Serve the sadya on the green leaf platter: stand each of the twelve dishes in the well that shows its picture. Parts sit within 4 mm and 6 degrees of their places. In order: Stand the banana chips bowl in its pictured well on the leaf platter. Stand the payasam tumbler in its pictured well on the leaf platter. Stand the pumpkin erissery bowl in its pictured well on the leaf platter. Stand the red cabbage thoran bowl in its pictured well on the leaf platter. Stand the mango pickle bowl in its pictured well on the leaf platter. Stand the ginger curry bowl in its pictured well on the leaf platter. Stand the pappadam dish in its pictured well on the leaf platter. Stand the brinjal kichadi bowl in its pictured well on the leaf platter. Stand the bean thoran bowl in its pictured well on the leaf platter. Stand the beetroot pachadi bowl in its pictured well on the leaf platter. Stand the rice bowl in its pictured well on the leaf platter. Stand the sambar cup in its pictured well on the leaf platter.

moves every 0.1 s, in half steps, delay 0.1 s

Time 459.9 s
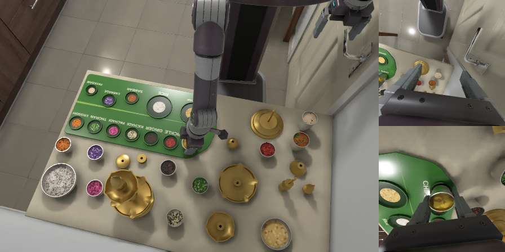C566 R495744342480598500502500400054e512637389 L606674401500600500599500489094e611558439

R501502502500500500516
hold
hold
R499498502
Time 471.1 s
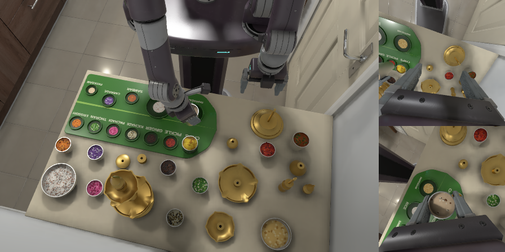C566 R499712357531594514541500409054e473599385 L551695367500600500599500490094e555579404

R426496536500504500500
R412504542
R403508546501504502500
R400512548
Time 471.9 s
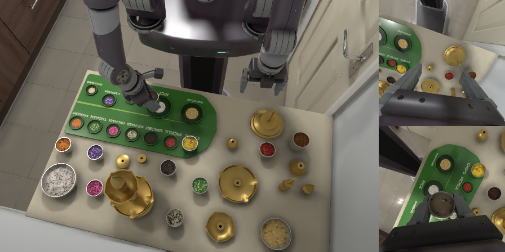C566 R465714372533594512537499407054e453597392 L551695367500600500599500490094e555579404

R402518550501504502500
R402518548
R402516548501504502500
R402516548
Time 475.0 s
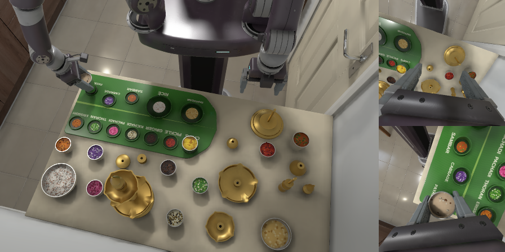C566 R403736403532594509528500404054e408617408 L551695367500600500599500490094e555579404

R502508501
R502504501500500500515
hold
hold
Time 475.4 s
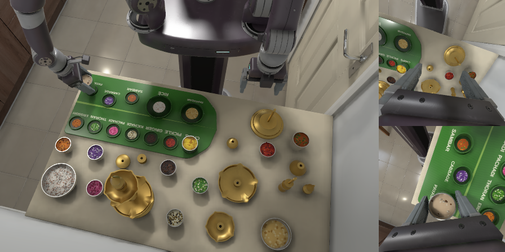C566 R403738403532594510528500404069e407619407 L551695367500600500599500490094e555579404

hold
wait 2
R502476501
R501452498
R494440478499504504500
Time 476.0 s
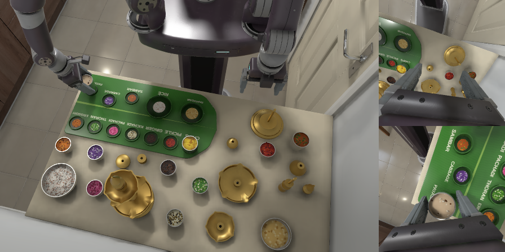C566 R403736403532594510528500404069e407618407 L551695367500600500599500490094e555579404

R488444453498508508500
R478466421497510512500
R471490401496512515510
R466506389495514517500
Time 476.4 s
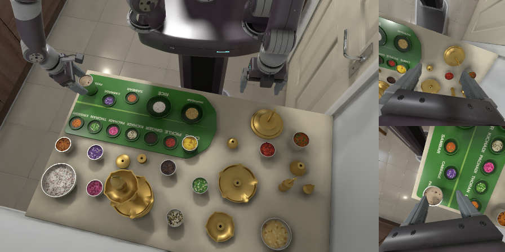C566 R400726394527596507524501403069e413610405 L551695368500600500599500490094e555579404

R466512387495514517500
R466516387495514517500
R468520390495514517500
R469530392495514519500
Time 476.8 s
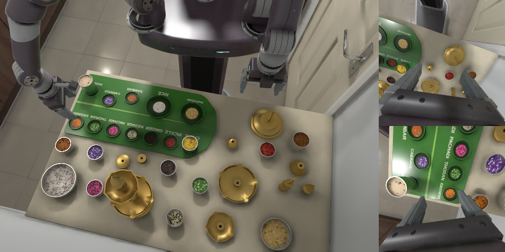C566 R393728371516599504514501401079e415615393 L551695367500600500599500490094e555579404

R468536396495514519500
R472532412496512515500
R478524428496508514500
R485514455497506510500
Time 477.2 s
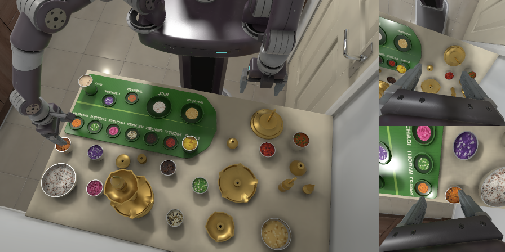C566 R386735351504600501505501400079e415625382 L551695367500600500599500490094e555579404

R494508478
R498502491
R501500498498500501500
hold
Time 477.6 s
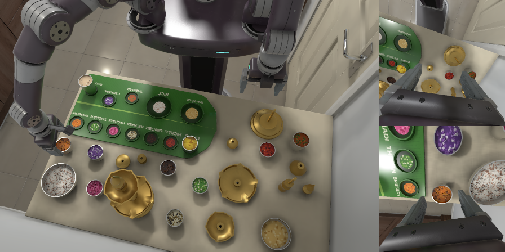C566 R384737344501600501502501400079e416629379 L551695367500600500599500490094e555579405

R501498502
hold
hold
hold
R501514504
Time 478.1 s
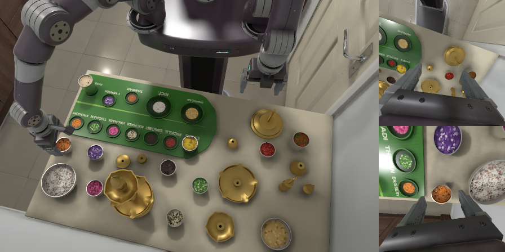C566 R384737344500600500502500400079e416629379 L551695367500600500599500490094e555579404

R499530504
R499540504
R499538502
R501528502
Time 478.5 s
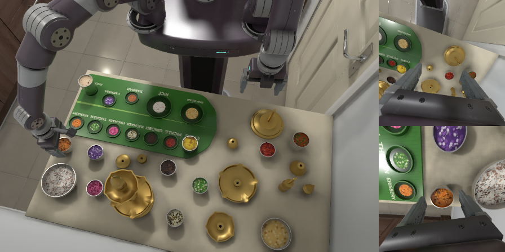C566 R383744344500600500502500400079e415634378 L551695367500600500599500490094e555579404

R501516502
hold
hold
hold
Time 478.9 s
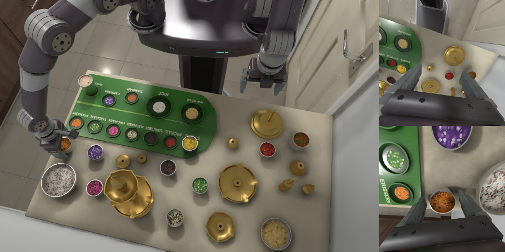C566 R383747344500600500502500400079e414637377 L551695367500600500599500490094e555579405

R502498501500500500466
hold
hold
hold
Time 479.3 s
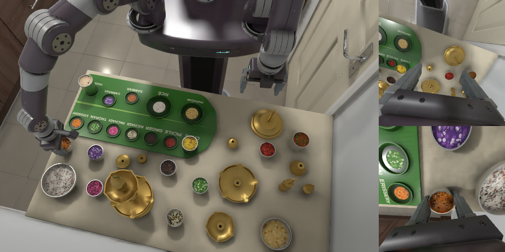C566 R383747344500600500502500400054e414637377 L551695367500600500599500490094e555579404

R501486502
R501468502
R506452516
R514446541
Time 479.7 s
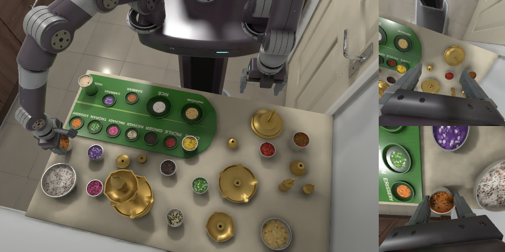C566 R383743344500600500502500400054e414635378 L551695367500600500599500490094e555579404

R520450565
R523462583
R525476585
R521488574
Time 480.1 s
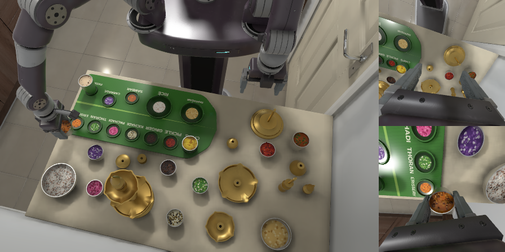C566 R387735358500600499502499400054e416622385 L551695367500600500599500490094e555579404

R516494554
R510496532
R506498516
hold
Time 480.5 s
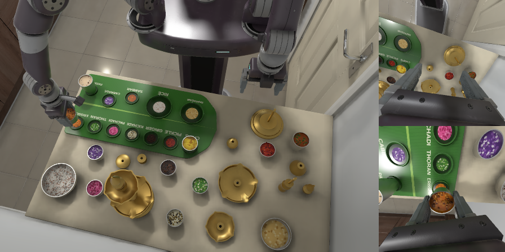C566 R390734367500600500502500400054e417617390 L551695367500600500599500490094e555579404

hold
hold
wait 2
R501516502
R499534502
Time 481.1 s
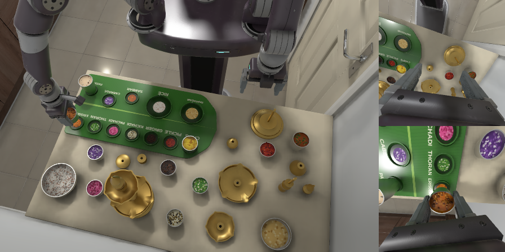C566 R390734368500600500502500400054e417617391 L551695367500600500599500490094e555579404

R499542502
R500540500
R501530502
R503518503
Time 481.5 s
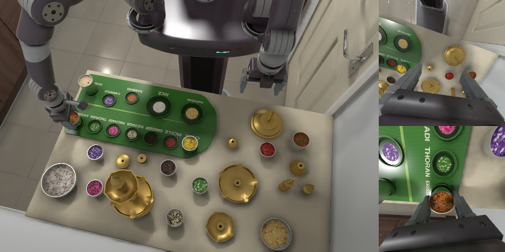C566 R390743368501600500502500400054e414624389 L551695367500600500599500490094e555579404

R503506503
R502502501500500500516
hold
hold
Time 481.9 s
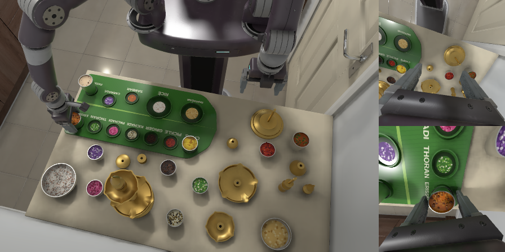C566 R390745368500600500502500400070e413626388 L551695367500600500599500490094e555579404

hold
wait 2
R501476502
R505454497
R521446477500506492500
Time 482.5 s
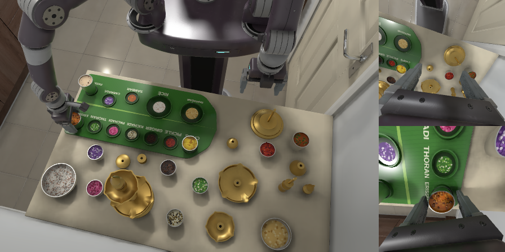C566 R390744368500600500502500400070e414625388 L551695367500600500599500490094e555579404

R542450453500512484500
R560464431498518477500
R568480417497520472508
R572494410497520472500
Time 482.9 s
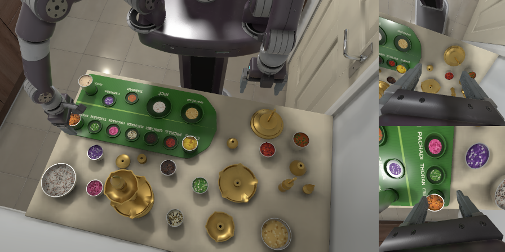C566 R397734359510600500495500400070e418619386 L551695367500600500599500490094e555579404

R572502412497520472500
R562508424494518476500
R549512441493514481500
R533510463495508488500
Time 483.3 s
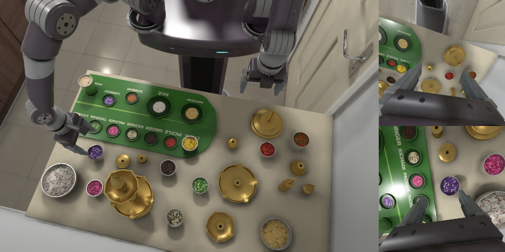C566 R410734341527596496481501402078e421625378 L551695367500600500599500490094e555579404

R517504482498504493500
R508502492
R504500499499502498500
hold
